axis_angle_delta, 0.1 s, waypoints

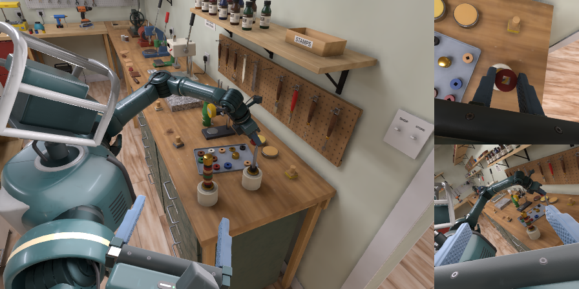R 259 -299 488, 34 94 -7, 90 -35 -26, 110. L 604 183 238, 53 5 -85, 10 -99 0, 31. Base. Camera 236 -525 778, 24 77 -59, 96 -27 3

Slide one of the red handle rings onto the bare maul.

right position: 0.0 0.0 0.0
left position: 1.1 0.1 -0.8; rotation: 0.91 -0.19 -0.36 0.4; gripper: 2.5
base: 0.0 -0.1 0.0
